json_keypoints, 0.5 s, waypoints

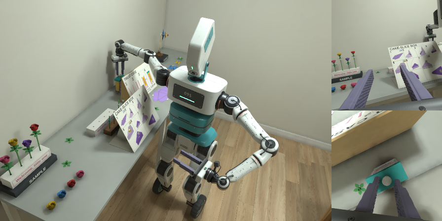R -138 -790 173, 0 0 -100, 91 -42 0, 35. L 422 137 223, 0 -100 7, -100 0 0, 64. Base. Camera 1301 531 1175, -71 -41 -57, -55 83 10
{"right": {"points": [-137.4, -789.8, 293.4, -162.7, -778.7, 173.4, -113.1, -801.4, 173.3]}, "left": {"points": [422.2, 257.0, 215.0, 380.0, 137.4, 223.4, 463.8, 137.2, 223.2]}, "base": [0.0, 0.0, 0.000]}

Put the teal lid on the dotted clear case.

{"right": {"points": [-134.5, -773.8, 383.3, -171.1, -757.5, 263.4, -98.8, -790.6, 263.2]}, "left": {"points": [422.2, 257.1, 215.0, 380.0, 137.5, 223.3, 463.8, 137.3, 223.2]}, "base": [-0.1, 0.0, 0.000]}
